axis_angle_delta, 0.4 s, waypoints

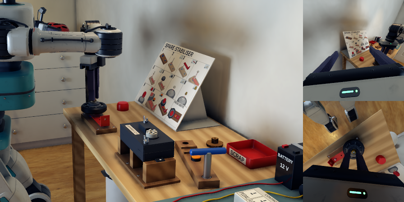R 355 42 99, 0 0 -100, 55 84 0, 22. L 335 410 270, 80 -57 -17, -53 -81 24, 128. Base. Camera 122 -1586 560, 26 92 -28, 96 -27 2

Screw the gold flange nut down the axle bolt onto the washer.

right position: 0.0 0.0 -0.1; rotation: 0.00 0.00 1.00 53.3
left position: 0.0 0.0 0.0
base: 0.0 0.0 0.0
